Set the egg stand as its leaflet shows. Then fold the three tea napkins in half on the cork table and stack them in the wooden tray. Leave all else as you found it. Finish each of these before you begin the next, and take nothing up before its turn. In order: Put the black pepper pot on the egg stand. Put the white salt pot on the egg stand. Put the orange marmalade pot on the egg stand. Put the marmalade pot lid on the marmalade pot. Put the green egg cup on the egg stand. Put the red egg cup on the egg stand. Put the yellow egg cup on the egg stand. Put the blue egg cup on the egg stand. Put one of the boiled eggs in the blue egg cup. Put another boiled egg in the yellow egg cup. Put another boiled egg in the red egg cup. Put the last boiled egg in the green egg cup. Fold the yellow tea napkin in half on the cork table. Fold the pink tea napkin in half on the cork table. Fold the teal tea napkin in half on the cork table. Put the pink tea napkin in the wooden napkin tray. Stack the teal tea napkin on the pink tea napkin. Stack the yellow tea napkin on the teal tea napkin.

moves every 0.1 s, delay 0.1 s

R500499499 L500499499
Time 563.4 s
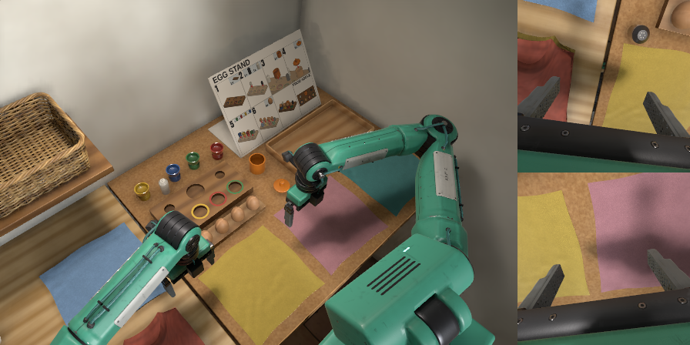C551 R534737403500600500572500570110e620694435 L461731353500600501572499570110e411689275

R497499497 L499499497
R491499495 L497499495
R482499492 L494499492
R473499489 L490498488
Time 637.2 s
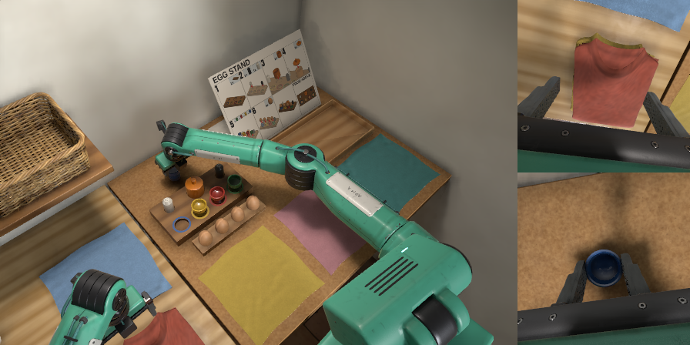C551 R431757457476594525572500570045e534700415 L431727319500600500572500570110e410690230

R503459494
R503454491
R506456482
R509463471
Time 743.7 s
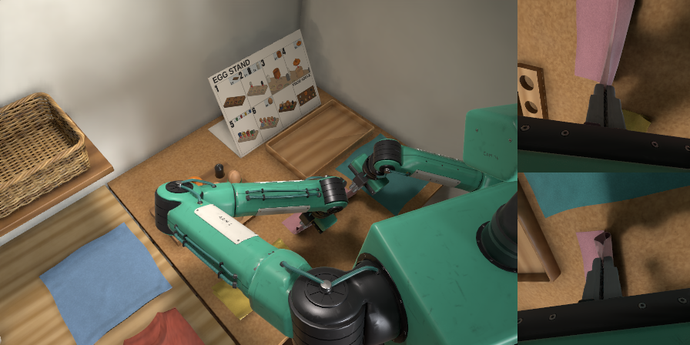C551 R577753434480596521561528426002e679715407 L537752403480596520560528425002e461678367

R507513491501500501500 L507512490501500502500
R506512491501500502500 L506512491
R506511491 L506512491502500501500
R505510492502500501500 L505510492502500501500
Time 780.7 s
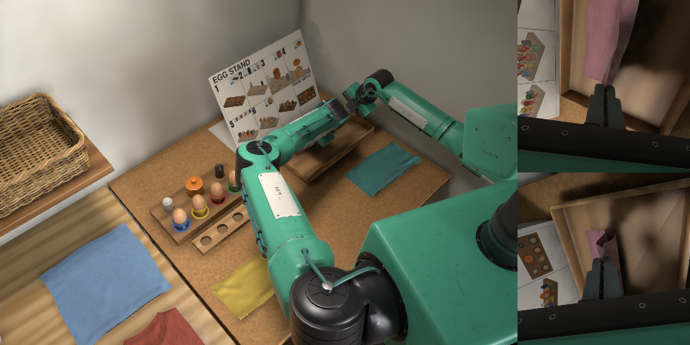C551 R580749514471590531561543433003e655701425 L541749481470590531561543433002e502674393

R507512490 L507512489
R507511491 L507512490
R506511491499500499500 L506511492
R505510492 L505510492500500499500e505505500
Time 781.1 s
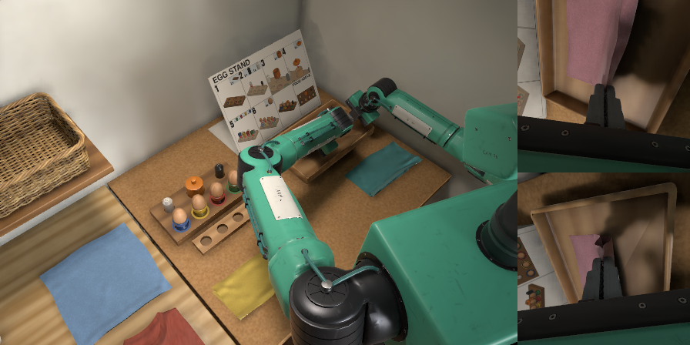C551 R583755510471591531561542433003e659704422 L544754477470591530561542432002e503677392

R505510493 L504510492
R505509493 L504509493
R504507494 L504508494499500500500
R503507494e498506497 L504506495
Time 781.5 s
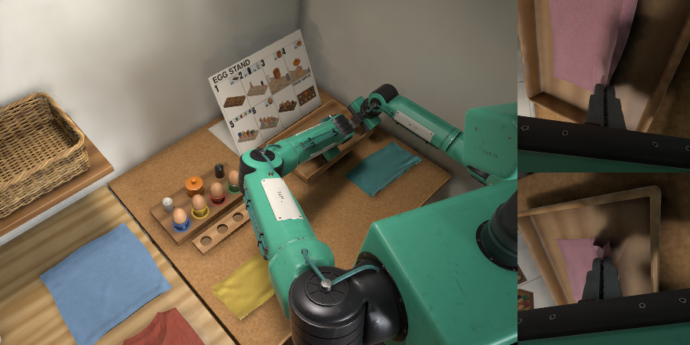C551 R585759508471591530561541433003e661706420 L546759475471591529561541432002e504679391

R503506495 L503506495
R502505496 L502505496500500499500
R502502497500500499500 L501503496
R500502497 L500502497
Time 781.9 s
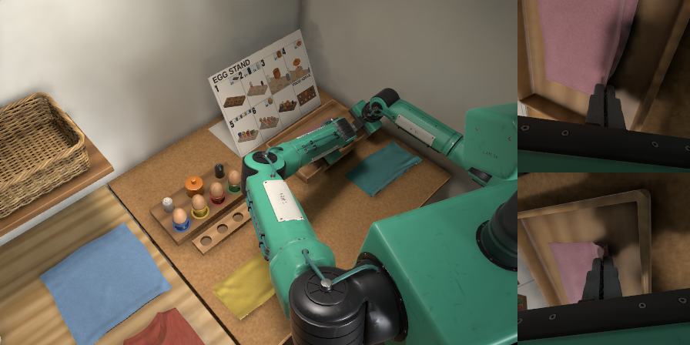C551 R586762506471591530561541432003e663708419 L547761474472592529561540432002e505681391

R500500497 L500501497
hold
hold
R499499499 L499499499
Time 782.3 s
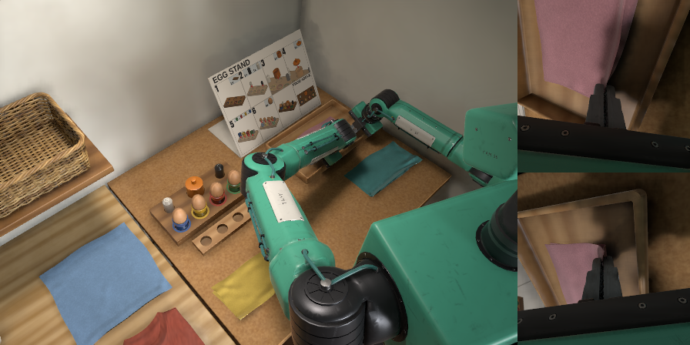C551 R587763506472591530562541432003e663708419 L548762473472592529561540432002e505682391

hold
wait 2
R500497499500500500514 L500498499500500500514
R500496499500500500525 L500497498500500500525
R501495498 L500495498
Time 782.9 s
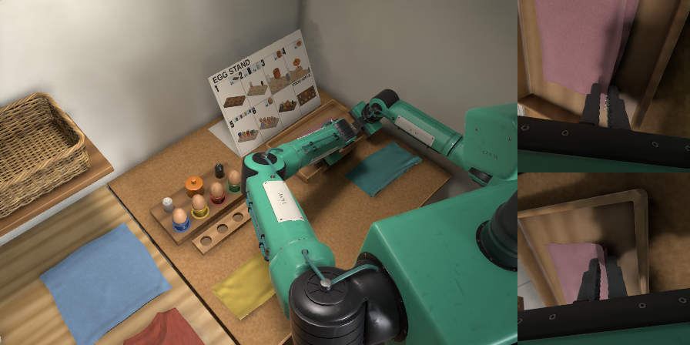C551 R587763506472591529562541432021e663708419 L548762473472592528561540432021e505682391

R501494497500500500503 L501494497500500500503
R501492496 L501492497
R501489497 L501489497
R502485497497500498500 L501485497498500498500
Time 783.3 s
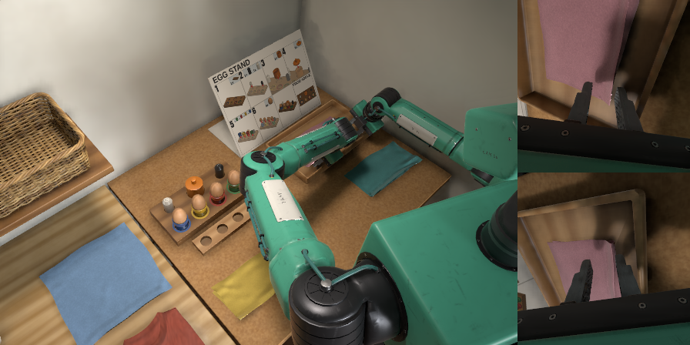C551 R587760505472591529562540432031e664708419 L548760473472592528561540432030e504681391

R502482496495500496500 L502483496496500495500
R502482496494500494500 L503483496494500494500
R503485495494500494500 L503485495494500495500
R502490496 L502490496496500497500
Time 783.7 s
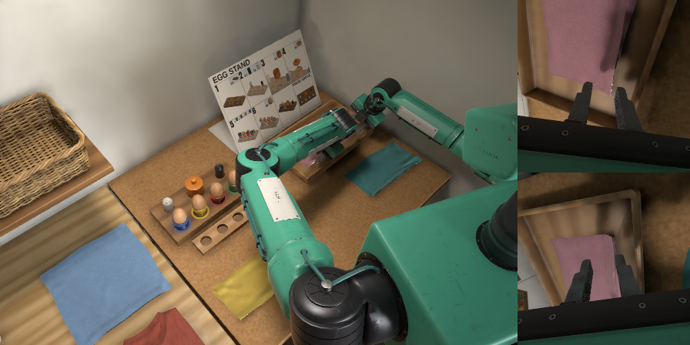C551 R588754504478595523564532430031e663704421 L549753472478595523564532430030e502678391

hold
hold
R500498499 L499499499
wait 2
Re491506498
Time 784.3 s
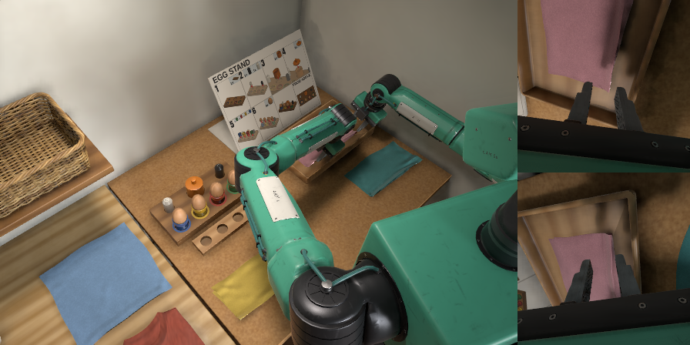C551 R589753504479596521564529429031e663703423 L550752471479596520564529429030e501677391

Re485513494
Re480518491
Re478518490
R499499499e477517490
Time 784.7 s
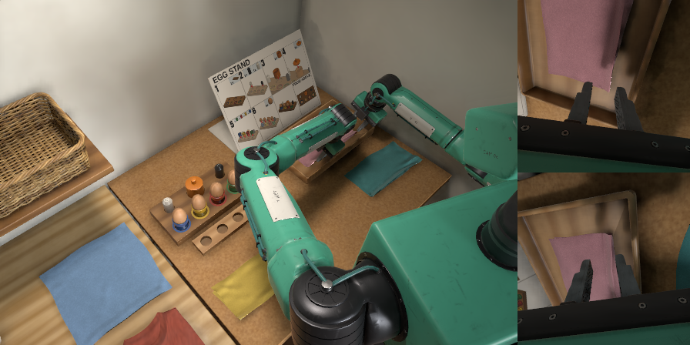C551 R589752504479596521564529429031e659707420 L550752471479596520564529429030e501677391

Re476515491
Re479511493 Le502498501
R500499498
hold
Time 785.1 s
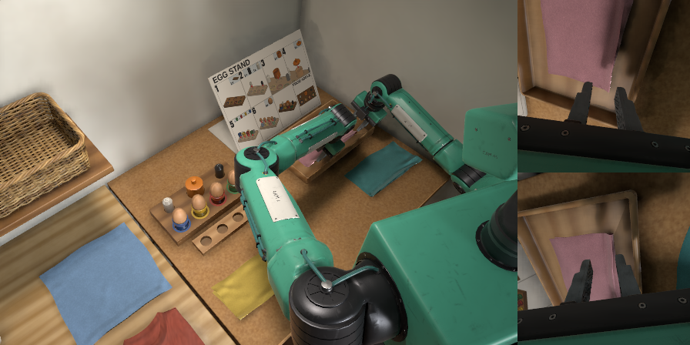C551 R589753504479596521564529429031e650715415 L550752471479596520564529429030e501676392

hold
hold
R504499496500500499500 L504499496
R510499491e513500499 L510498492500500499500
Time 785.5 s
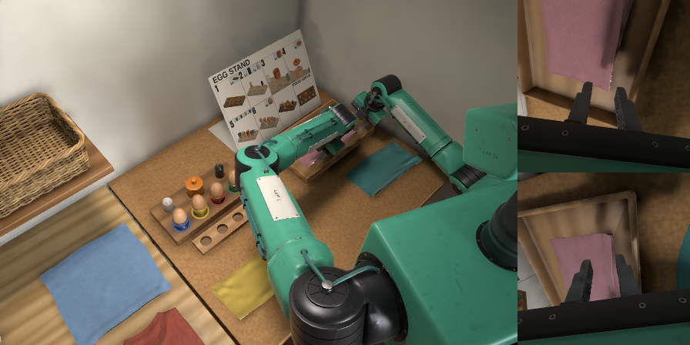C551 R589753503479596521564529429031e651715415 L550752471479596520564529429030e501676392

R519499485e525500497 L519498487
R527498480499500499500 L526498483499500499500
R534499475 L535499479499501499500
R539500471498501499500 L540499476499501499500
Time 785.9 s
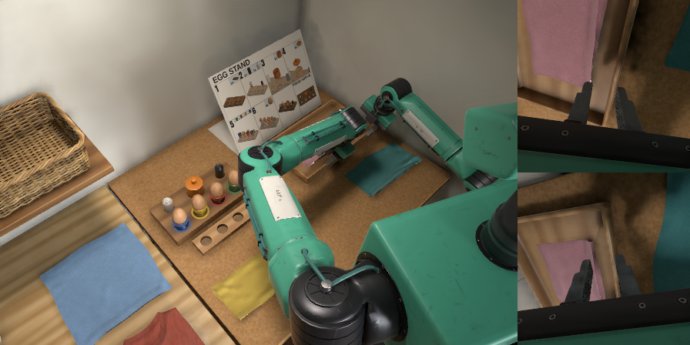C551 R598752497481596520565528429031e660716413 L559751466481596519564528429030e503677392

R542501469497501498500e537508479 L543501473498501498500
R543502468497501497500e535506479 L544502472497500497500e523506502
R542506468496501496500e534503478 L544505472496500496500e525507501
R541508469495501496500e532500480 L543507472495501496500e526509500
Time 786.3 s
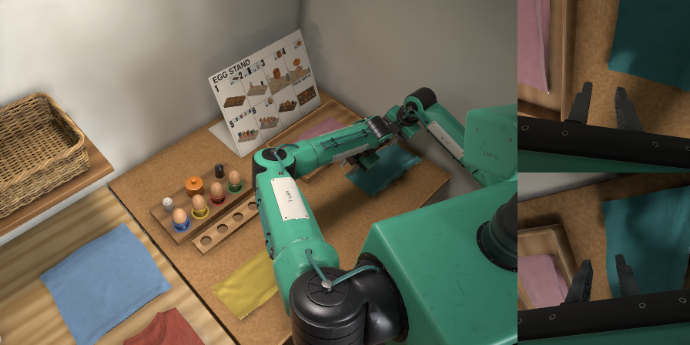C551 R616753485484597518564524427031e677719404 L578752455484597517565523427030e511680393

R539509471494500496500e528499482 L539509474495501496500
R534509474495500496500e524499484 L534508477495501496500
R526511479495501496500 L527509482496501496500
R518515485496501496500 L520512486496500496500
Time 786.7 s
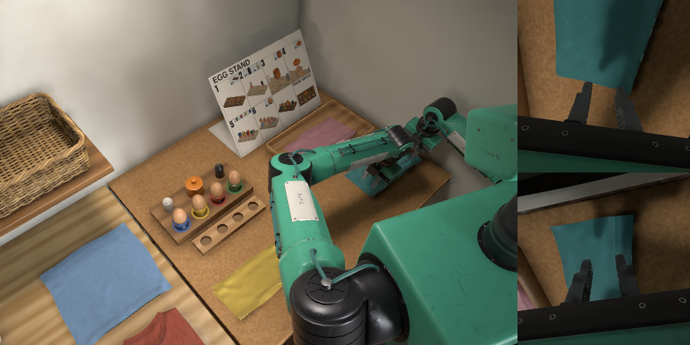C551 R632757474490599511565515425031e690719395 L594756446489599510564514425030e520684393

R509516492496500496500 L511514491497500496500
R503516496497500497500 L504516495497500497500
R499513499498500498500 L500514499498500498500
R500511499 L500511499499500498500
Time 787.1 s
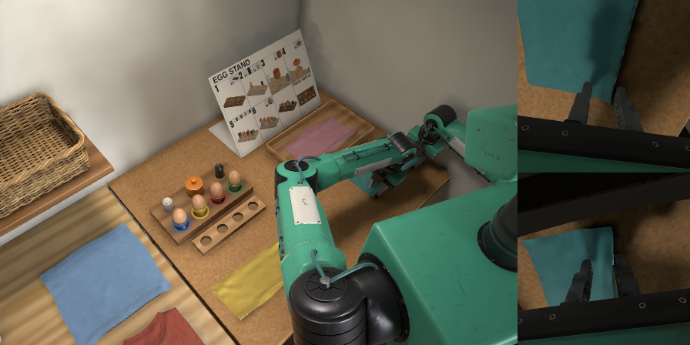C551 R636764471494600506565508425031e693719393 L598763443494600505565508424030e524688391

R500508499 L500507499
R500505498 L499504499
R499501499
hold
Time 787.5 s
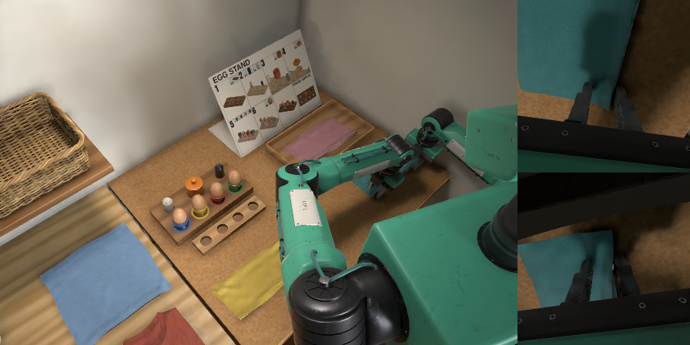C551 R636767471495600505565507425030e692719393 L598766443495600505565507424030e525690390

hold
R499501499500500500495 L499501499500500500496
R499501500500500500491 L498501499500500500491
R498501501500500500492 L498501500
R498500501500500500490 L497501501500500501493
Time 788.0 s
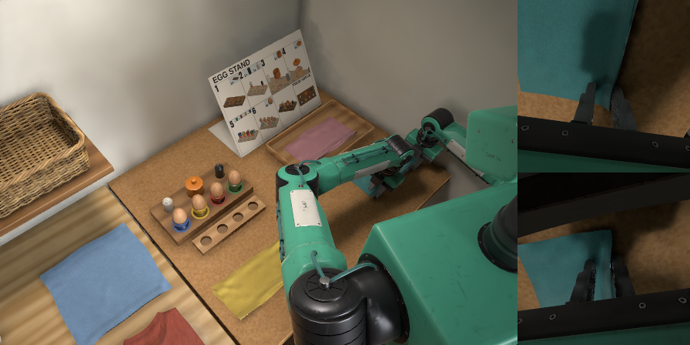C551 R636768471496600505565507425023e692719393 L598766443496600505565506424021e525690390

R497500501501500500496 L497501502
R498500501501500501497 L497501502500500500496
R498500500 L496501502
R498500500500500500495 L497501501501500500494
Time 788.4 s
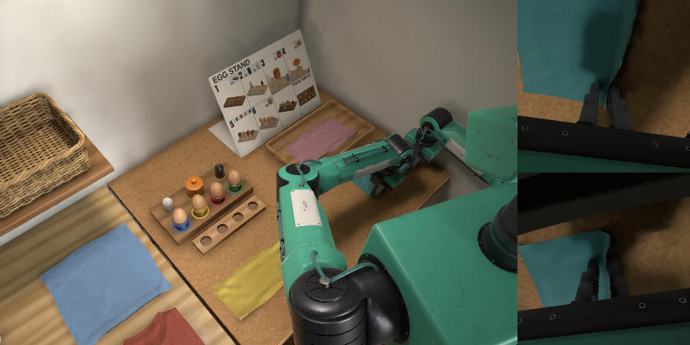C551 R635768472495600505565507425011e691719393 L598766444496600504565506424012e525690390

R498500501500500500495e494503501 L497501501501500501494
R498500501 L497501501
L497501501
hold
